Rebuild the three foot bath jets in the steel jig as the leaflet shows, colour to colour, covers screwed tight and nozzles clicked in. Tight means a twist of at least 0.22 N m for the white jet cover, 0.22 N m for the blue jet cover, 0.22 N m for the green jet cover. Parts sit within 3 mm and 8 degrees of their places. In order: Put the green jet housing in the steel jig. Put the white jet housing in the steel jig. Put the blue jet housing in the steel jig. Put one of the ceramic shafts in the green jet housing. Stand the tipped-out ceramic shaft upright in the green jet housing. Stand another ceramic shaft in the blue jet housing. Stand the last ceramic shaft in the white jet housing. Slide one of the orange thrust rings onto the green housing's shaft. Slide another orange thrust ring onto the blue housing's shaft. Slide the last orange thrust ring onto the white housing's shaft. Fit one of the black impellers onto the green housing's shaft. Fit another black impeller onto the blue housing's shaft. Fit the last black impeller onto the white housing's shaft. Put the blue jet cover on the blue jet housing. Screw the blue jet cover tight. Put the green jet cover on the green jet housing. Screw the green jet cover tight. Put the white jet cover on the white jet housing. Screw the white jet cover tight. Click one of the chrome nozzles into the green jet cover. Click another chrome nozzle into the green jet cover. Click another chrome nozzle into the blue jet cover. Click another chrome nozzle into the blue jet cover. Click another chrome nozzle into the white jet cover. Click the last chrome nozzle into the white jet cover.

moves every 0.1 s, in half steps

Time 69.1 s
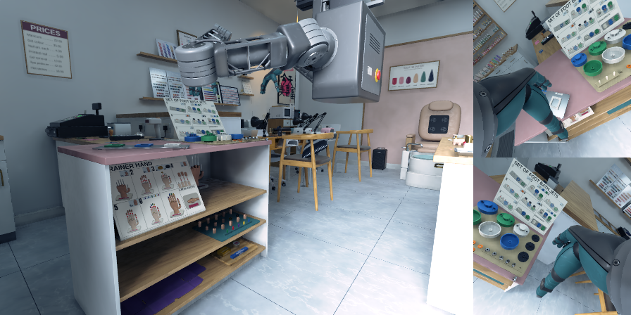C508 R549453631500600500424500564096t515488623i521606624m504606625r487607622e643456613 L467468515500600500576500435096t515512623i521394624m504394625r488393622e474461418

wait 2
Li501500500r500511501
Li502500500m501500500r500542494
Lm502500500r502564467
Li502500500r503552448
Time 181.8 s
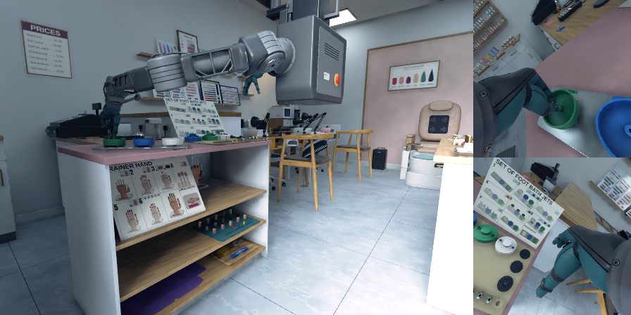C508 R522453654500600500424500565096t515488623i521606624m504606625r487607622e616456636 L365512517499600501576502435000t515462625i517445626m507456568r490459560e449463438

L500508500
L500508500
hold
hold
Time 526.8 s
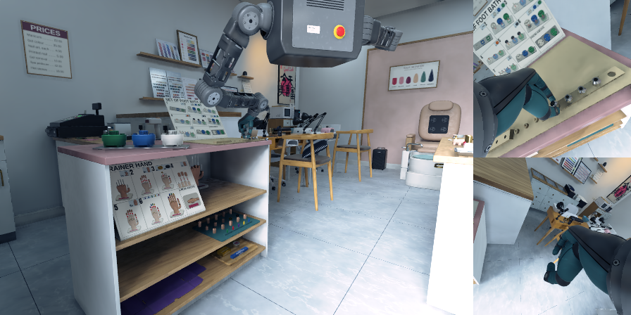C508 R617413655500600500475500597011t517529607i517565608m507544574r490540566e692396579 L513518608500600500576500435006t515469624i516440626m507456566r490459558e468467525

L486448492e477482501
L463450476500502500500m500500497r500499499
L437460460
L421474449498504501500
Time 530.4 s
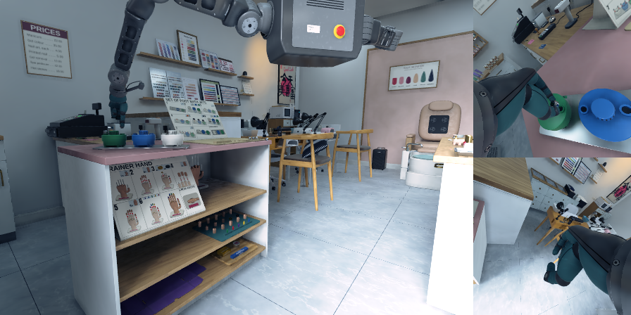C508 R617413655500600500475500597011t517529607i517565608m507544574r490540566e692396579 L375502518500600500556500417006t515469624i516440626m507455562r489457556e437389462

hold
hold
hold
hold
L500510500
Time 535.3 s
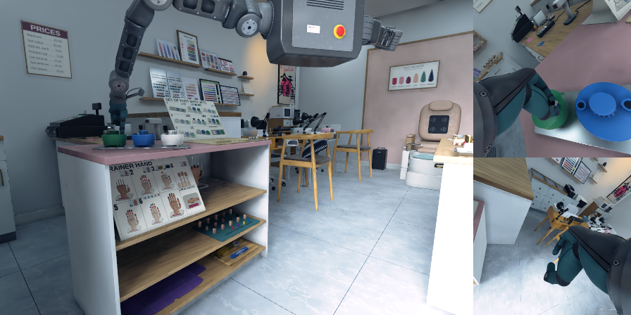C508 R617413655500600500475500597011t517529607i517565608m507544574r490540566e692396579 L374508518500600500557500418007t515469624i516441626m507455563r490457556e435394463

L500498500m500501503r500501503
Lm500501503r500501503
Lm500500503
hold
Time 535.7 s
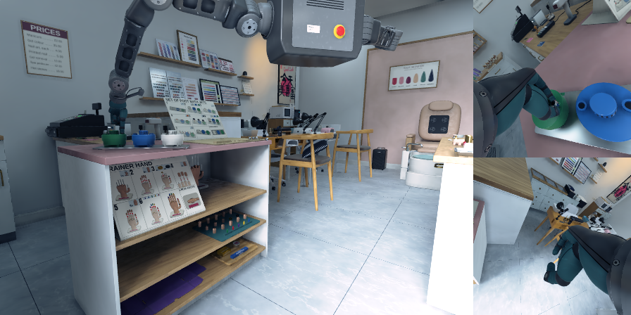C508 R617413655500600500475500597011t517529607i517565608m507544574r490540566e692396579 L374508518500600500556500417007t515470625i516440626m507456567r490458559e435394463

Lt501493498i501507498
Li501508498m499500500
Lt501495499i501506499m500500499
L502502501t500499500i500502500
L502504501t500501500i500499500m501500500
L502504501t500503500i500497499m500500501
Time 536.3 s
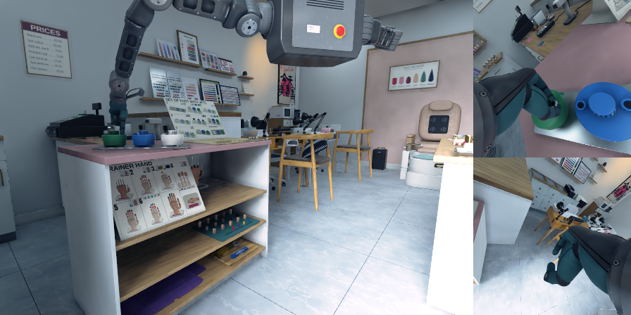C508 R617413655500600500475500597011t517529607i517565608m507544574r490540566e692396579 L374508518500600500557500417009t515471625i516440626m507456567r490458559e435395463

L500500500t500505500i499495500
L500486500t500507499i499491499m499501503r500501503
L502472501t500504500i499493500m500502504r500501505
L511460505t500501500m500500505r500501505
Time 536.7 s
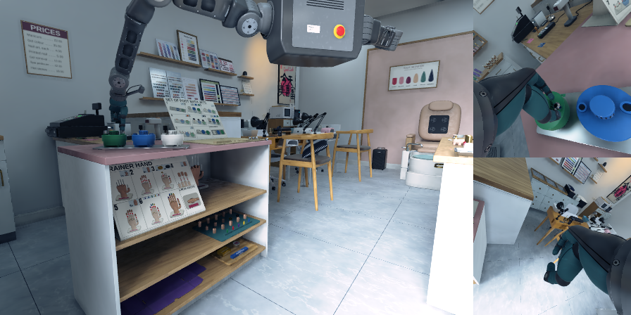C508 R617413655500600500475500597011t517529607i517565608m507544574r490540566e692396579 L375505518500600500557500418017t515477624i515432625m507457570r490459562e436392462

L525456516i500499500m500501503r500500504
L547464533500498500500m499500502r500500502
L570478546t500499500m499500502
L586490555501496498500
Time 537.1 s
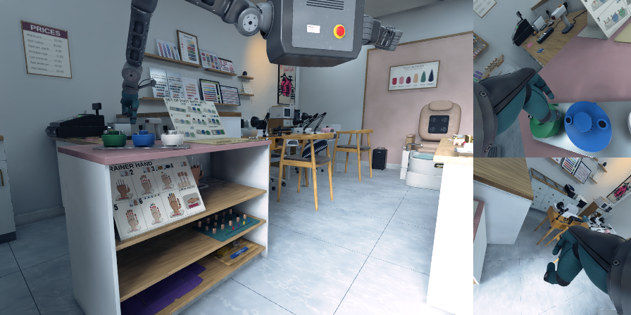C508 R617413655500600500475500597011t517529607i517565608m507544574r490540566e692396579 L387497526499600500558500418017t515476625i515431625m506457573r490460566e438382463

L589498558m500499501
L590504561500496500500e495478532
L590506561500496500500e492484535
L591506559501496498500e490494534
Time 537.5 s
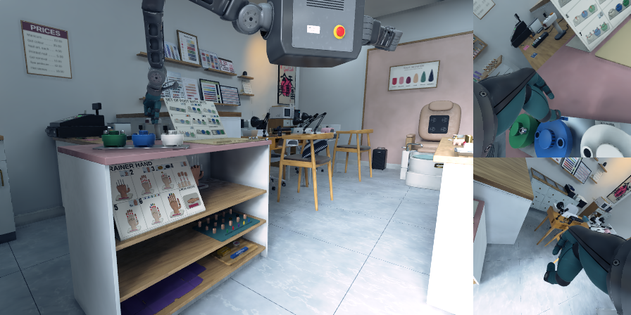C508 R617413655500600500475500597011t517529607i517565608m507544574r490540566e692396579 L407498539500600500560500420017t515475625i515431625m506457574r490460566e437377469

L591506559501494498500
L591508559500494500500
L590508561500496500500
L588506560500496500500
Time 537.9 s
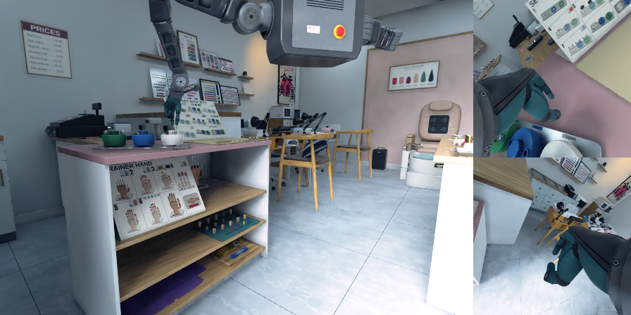C508 R617413655500600500475500597011t517529607i517565608m507544574r490540566e692396579 L427499552500600500563500423017t515475625i515431625m506457574r490460566e434381475

L589506558500494500500
L591506559500494500500
L591506559501494498500
L590506561501494498500
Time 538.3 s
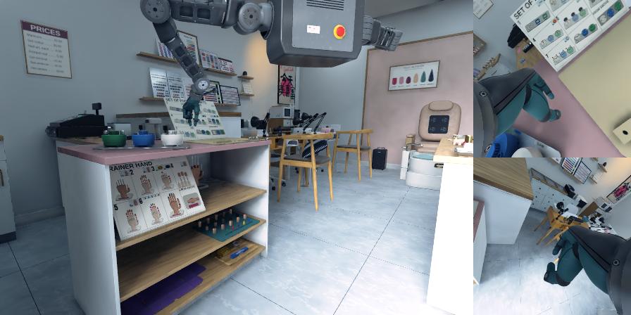C508 R617413655500600500475500597011t517529607i517565608m507544574r490540566e692396579 L446501565500600500567500426017t515475625i515431625m506457574r490460566e430397479

L590506561500494500500
L591506559500494500500
L591506559502494501500
L591508559500494500500
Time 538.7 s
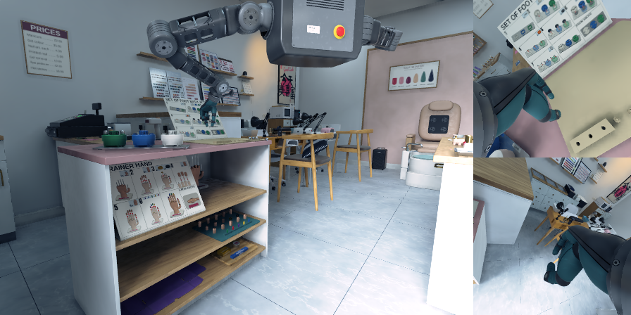C508 R617413655500600500475500597011t517529607i517565608m507544574r490540566e692396579 L466502578500600500570500429017t515475625i515431625m506457574r490460566e431424487

L591508559500496500500
L591508559500496500500
L591506559500494500500
L591506559e563580584
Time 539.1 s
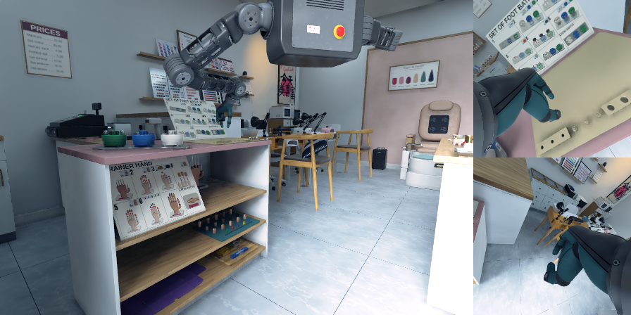C508 R617413655500600500475500597011t517529607i517565608m507544574r490540566e692396579 L483503589501600500573499431017t515475625i515431625m506457574r490460566e442448503

L591506559499496502500e566566585
L589508558499496502500e573556583
L589510558500496500500e575546577
L582512554e572536568
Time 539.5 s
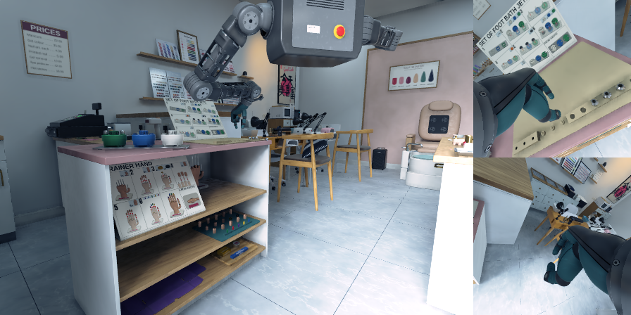C508 R617413655500600500475500597011t517529607i517565608m507544574r490540566e692396579 L505505604500600499575500434017t515475625i515431625m506457574r490460566e457461521

L574514547502498501500e566526558
L562520537e558520545
L549526531501498498500e547514533
L534532521
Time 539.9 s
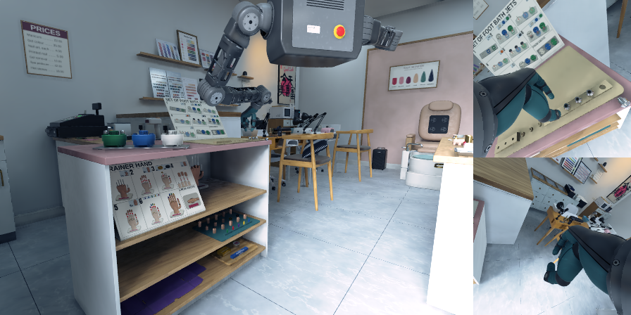C508 R617413655500600500475500597011t517529607i517565608m507544574r490540566e692396579 L517509611500600500576500435017t515475625i515431625m506457574r490460566e470466531

L517532512
L507528504
L502520501
L500510500
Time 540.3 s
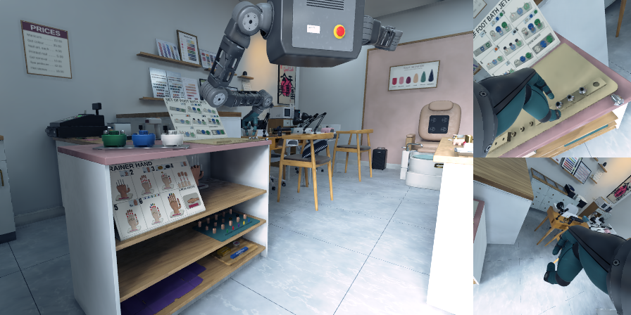C508 R617413655500600500475500597011t517529607i517565608m507544574r490540566e692396579 L520515613500600500576500435017t515475625i515431625m506457574r490460566e474467532

hold
hold
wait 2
L496506505
L491514508
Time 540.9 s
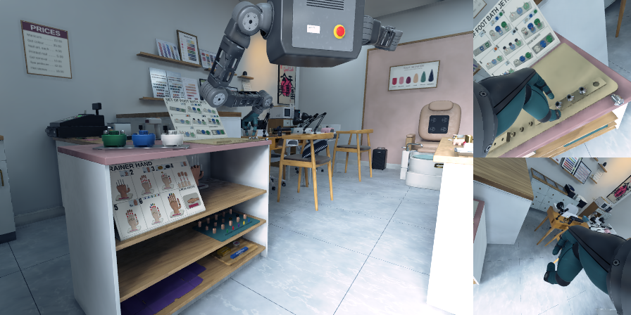C508 R617413655500600500475500597011t517529607i517565608m507544574r490540566e692396579 L519516613500600500576500435017t515475625i515431625m506457574r490460566e474467532

L494520507
L497526503
L500522500
L500514500
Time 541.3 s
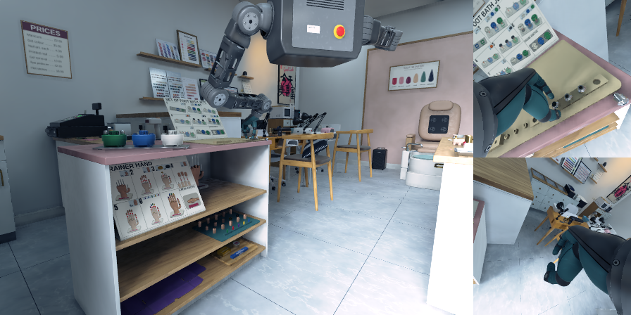C508 R617413655500600500475500597011t517529607i517565608m507544574r490540566e692396579 L518520614500600500576500435017t515475625i515431625m506457574r490460566e474468531

L500506500
hold
hold
Lt500494500i500505500
hold
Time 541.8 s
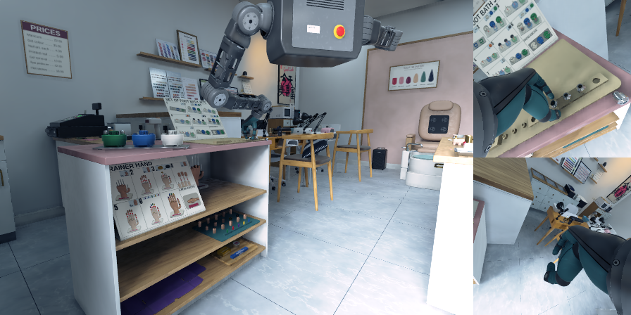C508 R617413655500600500475500597011t517529607i517565608m507544574r490540566e692396579 L518521614500600500576500435016t515474625i515432625m506457574r490460566e474468531

Lt500494500i500505500
Lt500495500i500505500
Lt500499500i500505500
Li500505500
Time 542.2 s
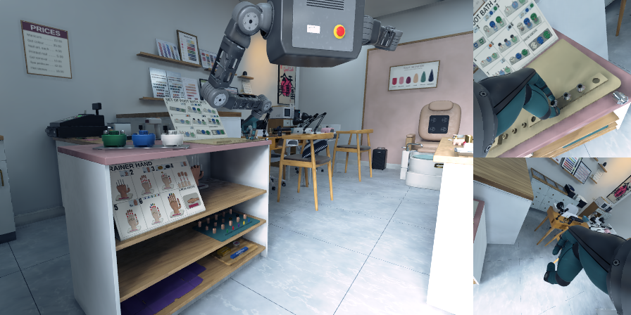C508 R617413655500600500475500597011t517529607i517565608m507544574r490540566e692396579 L518521614501600500576500435008t515469625i515438626m506456574r490460566e474468531

Lt500496499i500502499
Lt501491498i501505498m500500499r500500499
Lt501489497i501506498m500500497r500500497
Lt501489497i501507498
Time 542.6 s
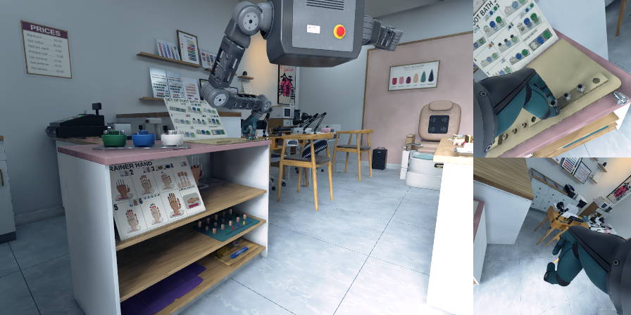C508 R617413655500600500475500597011t517529607i517565608m507544574r490540566e692396579 L518521614500600500576500435006t515469625i516439625m506456574r490459565e474468531

Lt500491497m500500497r500500497
Lt500495499i501505499m500500497r500500497
Lm500500497
Lm500500497r500499498
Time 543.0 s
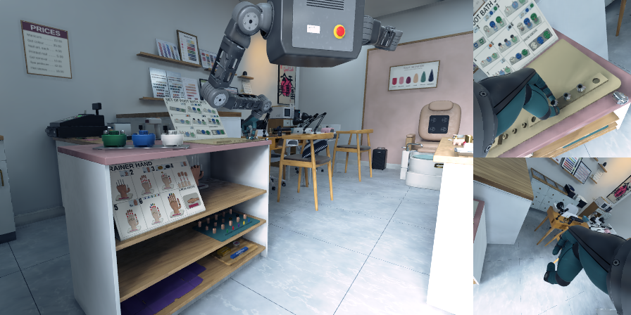C508 R617413655500600500475500597011t517529607i517565608m507544574r490540566e692396579 L518521614500600500576500435006t515468625i516439626m506456569r490459561e474468531

hold
L499502502
hold
Lt501493498m500500499
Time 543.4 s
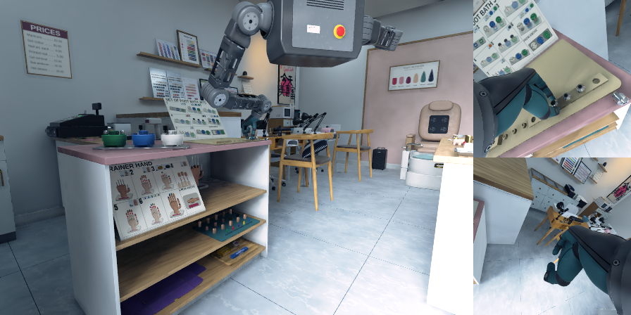C508 R617413655500600500475500597011t517529607i517565608m507544574r490540566e692396579 L518521614501600500576500435006t515468625i516439626m506456568r490458560e475468531

Lt501491498i500506498r500500499
Li501507498m500500498r500499498
Lt502489497i501508497m500500497
L498494501t502488496i502510497r500499498
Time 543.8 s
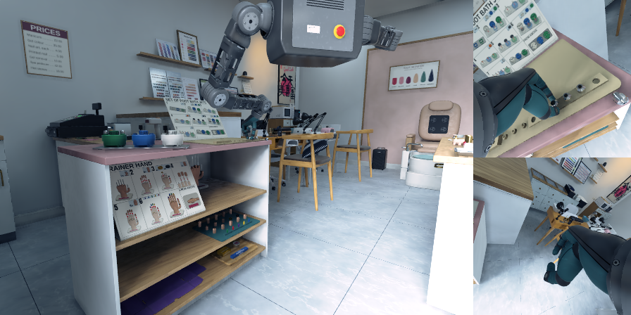C508 R617413655500600500475500597011t517529607i517565608m507544574r490540566e692396579 L518521614501600500576500435006t515468625i516440625m506456566r490458558e475468531

L498480501t502487496m500499498
L494464498t501489497i501508498m500499498r499499498
L488450492t501492498e479486502
L471448479500502500500t501495499i500505498m500501500r499500500e460482488
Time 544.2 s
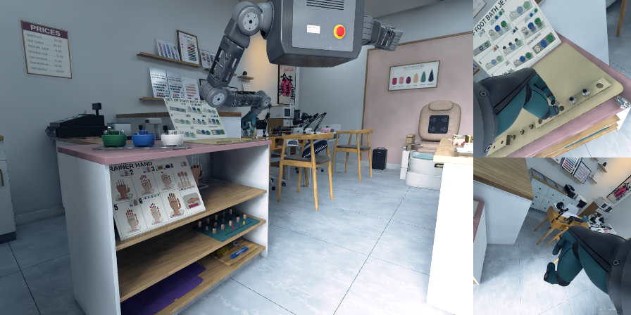C508 R617413655500600500475500597011t517529607i517565608m507544574r490540566e692396579 L517514613500600500576500435005t515467624i516439626m506455563r489457556e472466531

L445456460t501496499m500501502r500501502e442480464
L424468446499502502500t501495498m500501503e429476443
L417478437500504500500r501501502e423468431
L415484437500506500500t500493498i501507498e421458424
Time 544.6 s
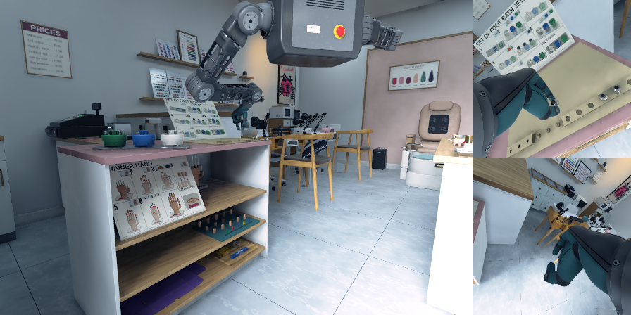C508 R617413655500600500475500597011t517529607i517565608m507544574r490540566e692396579 L502506603500600501574500433005t516468624i515439625m507456565r490458558e457461520

L413488436t500495499i501505499e426448421
L413490436498504499500t500494499i501506499e430438420
L412490438500506500500t500495499i501505499e432424419
L410490437500506500500m500500501
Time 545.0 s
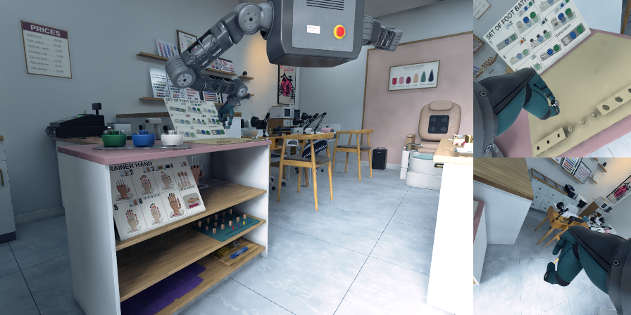C508 R617414655500600500475500597011t517529607i517565608m507544574r490540566e692396579 L483504589500600500571500430005t515467624i516438626m507456566r490458559e441447502

L411490436500506500500r500500501
L413488436500506500500
L413488436500506500500
L413490436500506500500
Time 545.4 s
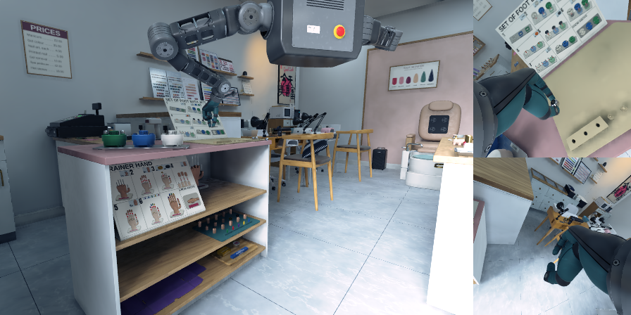C508 R617413655500600500475500597011t517529607i517565608m507544574r490540566e692396579 L464502574500600500568500427005t515467624i516438626m507456566r490458559e431422486

L413490436500506500500
L413488436498506499500
L411488436500506500500
L411490436500506500500
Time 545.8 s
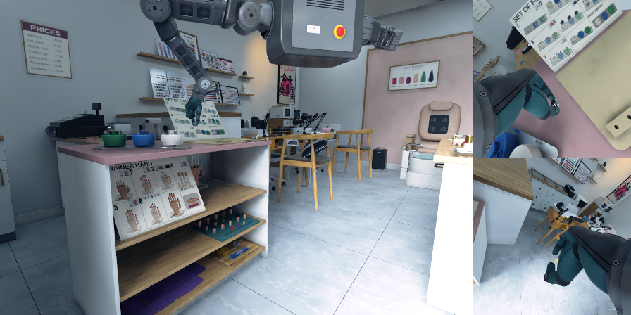C508 R617413655500600500475500597011t517529607i517565608m507544574r490540566e692396579 L445499560500600500565500424005t515467624i516438626m507456566r490458559e430392479

L413490436500506500500i500506498
L413488436500506500500t501494499i501508498r500500499
L413488436500506500500t501492498m500499499
L413490436498506499500t501493498i501507498r500500498
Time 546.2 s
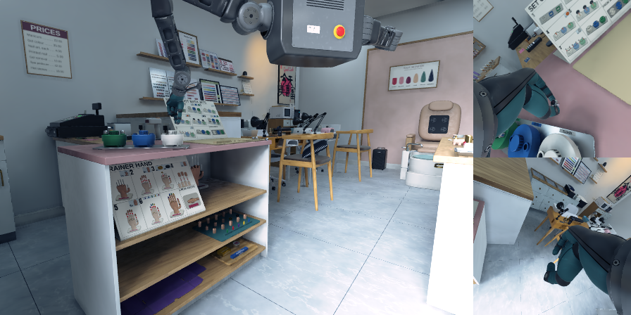C508 R617413655500600500475500597011t517529607i517565608m507544574r490540566e692396579 L426497546500600500561500421005t516468624i516439625m507456566r490458559e436375475

L413490434498504499500t501492498i501508498m500499498
L413490434499504502500t500491498i501509497m500500498r500499498
L413492436499504502500t501490497i502510496
L416496439500504500500t501489497i502511496
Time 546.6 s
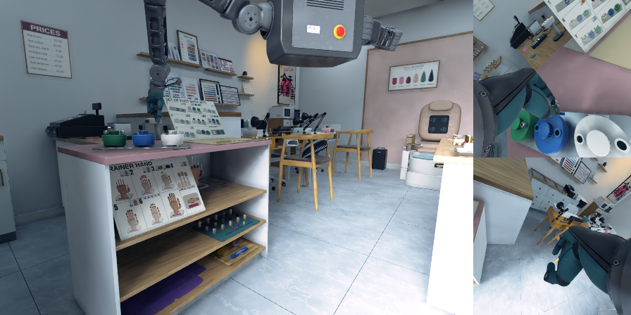C508 R617413655500600500475500597011t517529607i517565608m507544574r490540566e692396579 L406495532500600500559500419005t515467625i516440625m507455564r490457557e440373466

L423500443500504500500m500500499
L433506451
L444514458
L459522471
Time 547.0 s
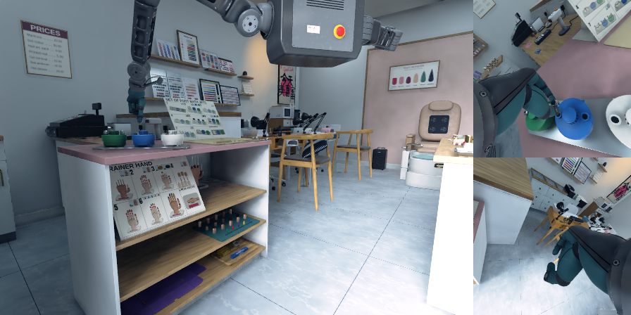C508 R617413655500600500475500597011t517529607i517565608m507544574r490540566e692396579 L391497521500600500557500418005t515467624i516440625m507455563r490457556e441379458

L476530482499502502500
L490530493
L497524497t501492498i501507498
L498516499t500495499i500504499m500500501
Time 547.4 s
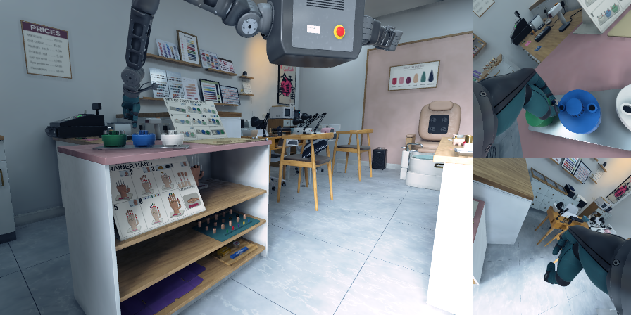C508 R617413655500600500475500597011t517529607i517565608m507544574r490540566e692396579 L388503519500600500556500417005t516467624i516439625m507455563r490457556e440386457

Lm500500502r500501501
L500500500m500500503r500501502
hold
hold
hold
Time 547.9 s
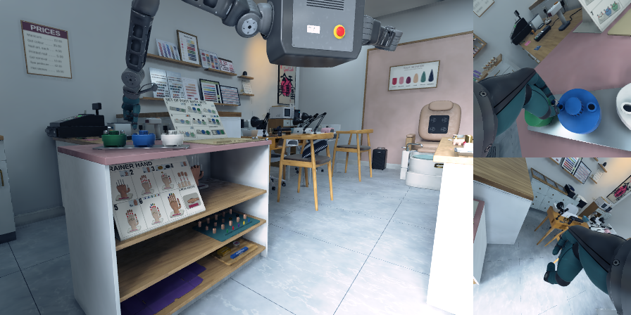C508 R617413655500600500475500597011t517529607i517565608m507544574r490540566e692396579 L388503519500600500556500417006t515468625i515439625m507455566r490458558e440387457

L502506499503500497500
L505512497504500495500
L502514499
L502512501
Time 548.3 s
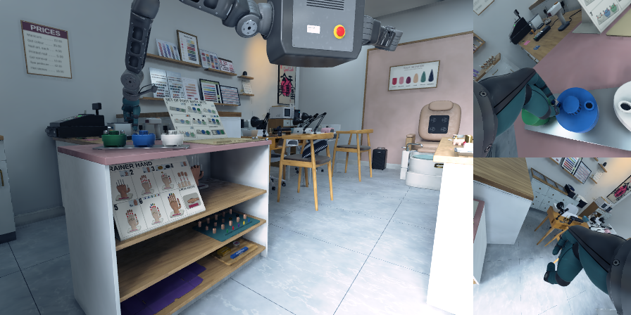C508 R617413655500600500475500597011t517529607i517565608m507544574r490540566e692396579 L389505519502600501556500417006t515468625i515439625m507455566r490458558e440389455

hold
hold
hold
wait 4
L498502499
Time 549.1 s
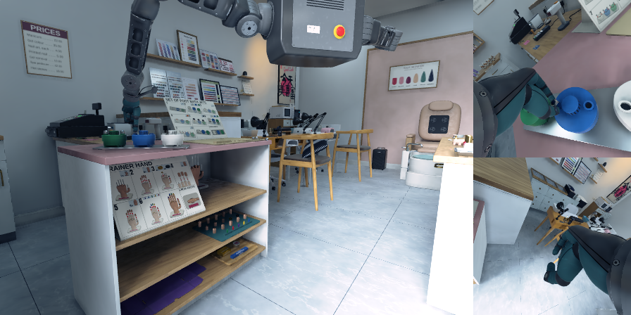C508 R617413655500600500475500597011t517529607i517565608m507544574r490540566e692396579 L389506519502600501556500417006t515468625i515439625m507455566r490458558e440390455

L498504501
L498504501
L498504501
hold
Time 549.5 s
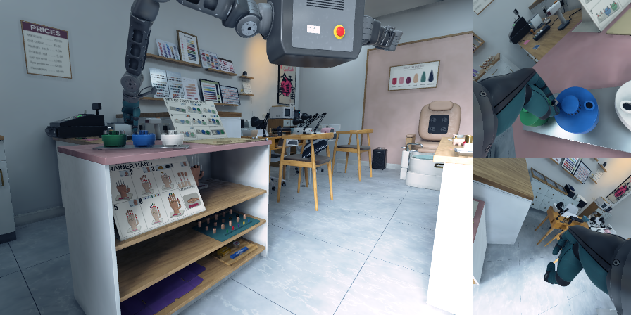C508 R617413655500600500475500597011t517529607i517565608m507544574r490540566e692396579 L388507519502600501556500417006t515468625i515439625m507455566r490458558e440391456

L498502499
L498504499
L500504500
L502506501
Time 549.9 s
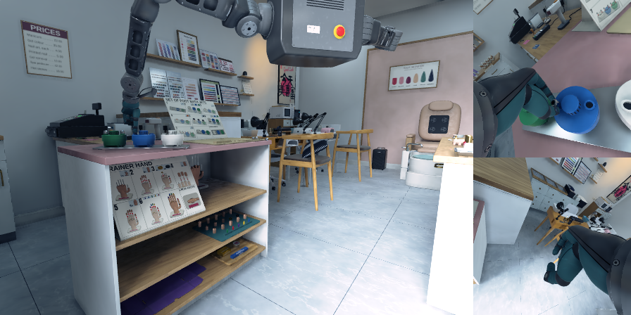C508 R617413655500600500475500597011t517529607i517565608m507544574r490540566e692396579 L388508519502600501556500417006t515468625i515439625m507455566r490458558e440392456

hold
L500502500
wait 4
L501502498
hold
hold
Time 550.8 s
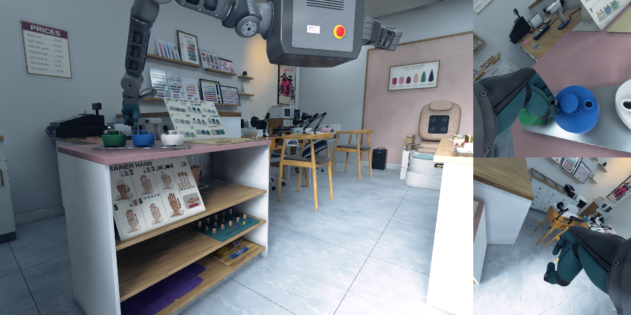C508 R617413655500600500475500597011t517529607i517565608m507544574r490540566e692396579 L388508519502600501556500417006t515467625i515439625m507455566r490458558e440392456

L502504499t501490497i502510497m500501501r500500501
L504508499t502483494i503517494
L506510500t502476490i504524490m500500499r500500499
L508512500t503474489i505527488m500499498r500499498
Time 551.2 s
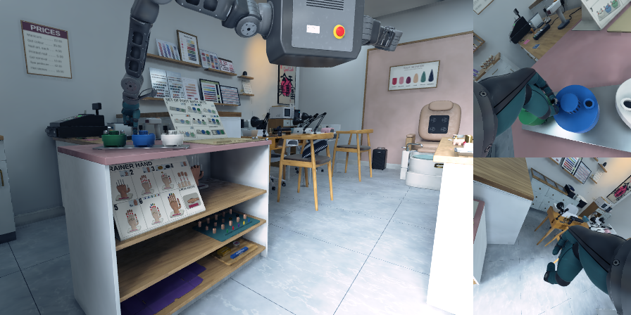C508 R617414655500600500475500597011t517529607i517565608m507544574r490540566e692396579 L388509519501600501557500418002t514465624i522439625m507456566r490458558e440393455

L510514501t503472488i503530486m500500497
L512516502t508474489i498530485m500499498r500499498
L511516499t512474489i503529487
L511518497m500499499
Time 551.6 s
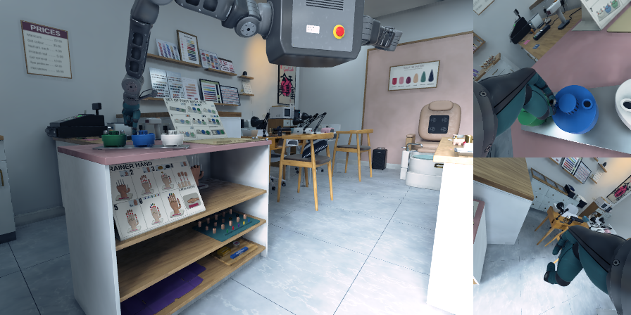C508 R617414655500600500475500597011t517529607i517565608m507544574r490540566e692396579 L388509519501600502557501418002t509464623i517440625m507455563r490457556e440393455

L513520498499500498500t513473488
Lt509472488
L513518498
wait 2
L509514498t509479492i503522491
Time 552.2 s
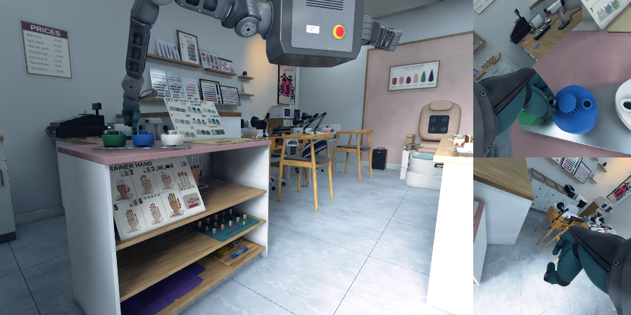C508 R617414655500600500475500597011t517529607i517565608m507544574r490540566e692396579 L388509519501600502557501418002t508464623i517440625m507455563r490457556e440394455

L507510498t508484494i502517493
L504506499t507487496i499514495
L504502501t504490497i495511496
L504496499t506491498i499509497
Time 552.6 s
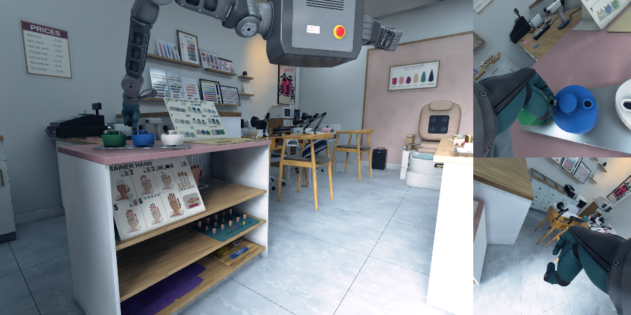C508 R617413655500600500475500597011t517529607i517565608m507544574r490540566e692396579 L388509519502600502557500418004t509466623i516440625m507455563r490457556e439393456

L504492499t507492498i501508498
Lt506493498i501507498
Li500506498
Lt504494498
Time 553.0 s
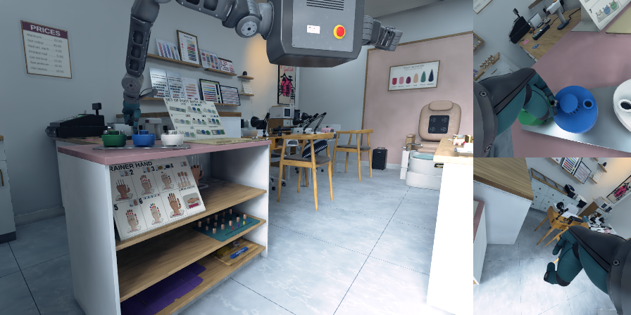C508 R617413655500600500475500597011t517529607i517565608m507544574r490540566e692396579 L389508519502600501556500417005t511467624i516440625m507455563r490457556e440392456

Lt503494499i500505499m500501501r500500501
Lr500501501
Lm500501502
Lt503496499i501503499m500500502r500501502
Lm500500503r500501502
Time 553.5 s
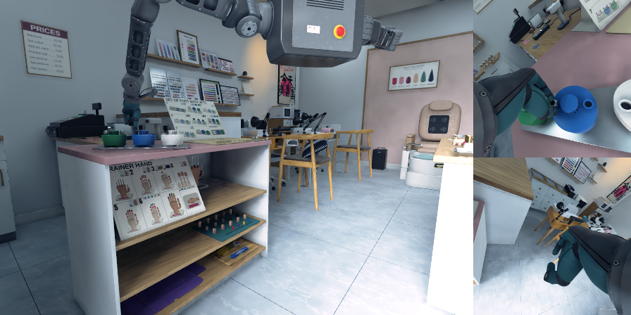C508 R617413655500600500475500597011t517529607i517565608m507544574r490540566e692396579 L389508519502600501556500417005t511467624i516439625m507456565r490458558e440392456

Lt502497499i500503499m500500502
L498502499t500499500i499501500m500500499r500500499
L498504499t499501500i499499500
Lt500503500i500497500
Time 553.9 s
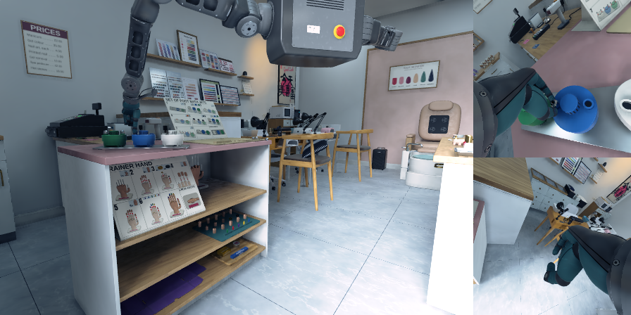C508 R617413655500600500475500597011t517529607i517565608m507544574r490540566e692396579 L389509519502600501557500418007t510468624i515438626m507456565r490458557e439392456

Lt500505500i500495500
L502488501t503507500i500492500m500501503r500501504
L502472501t503505500i499495500m499501505r500501505
L508460507t504503500m499500506r500501506
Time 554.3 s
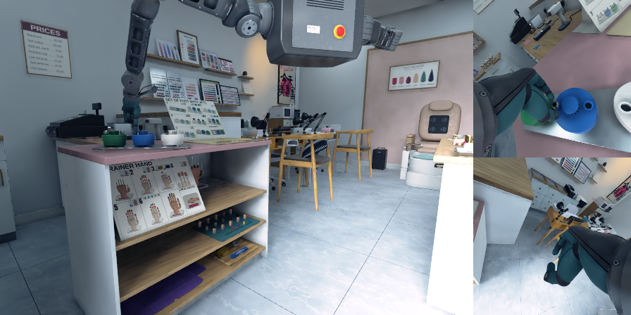C508 R617413655500600500475500597011t517529607i517565608m507544574r490540566e692396579 L389504519502600501557500418016t513475624i515431626m506457568r490459561e440389456

L520454516m499500506r500501505
L544462534500498500500m500500505
L565476549m500500502r500500502
L579490557500496500500m500499502
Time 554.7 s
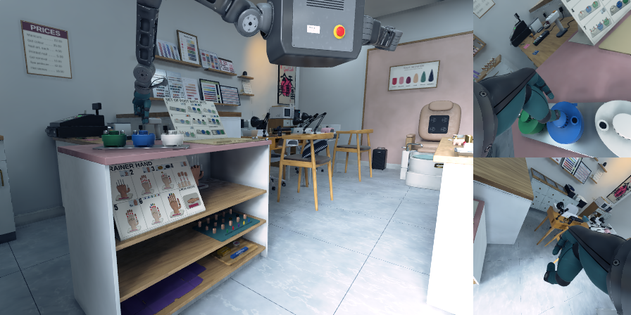C508 R617413655500600500475500597011t517529607i517565608m507544574r490540566e692396579 L400497527502600501558500418017t515475624i515431626m506457573r490460565e441379460

L583498563e487470548
L587504564501496498500
L587506564501496498500
L585506563500494500500
